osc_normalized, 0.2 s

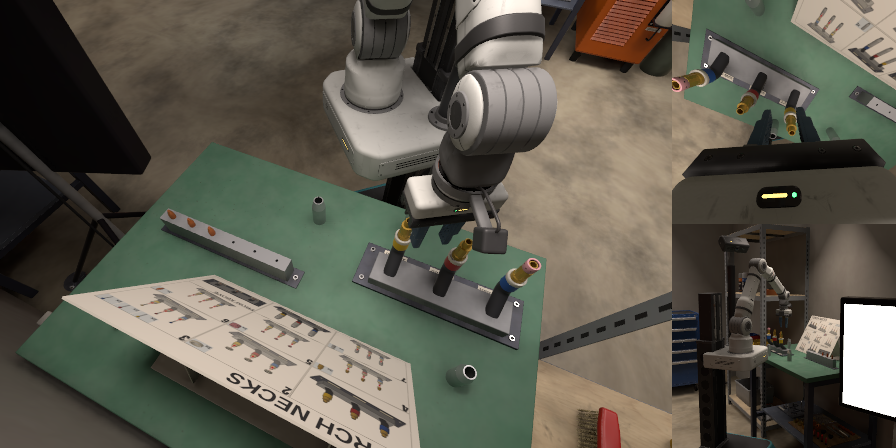R 171 483 206, -1 -1 -100, 98 -18 0, 35. Base. Camera 384 658 609, -18 -51 -84, -95 32 1

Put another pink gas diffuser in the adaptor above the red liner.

[0.266, -0.140, -0.027, 0.003, -0.007, -0.114, 0.37, 0.000, 0.000, 0.000]
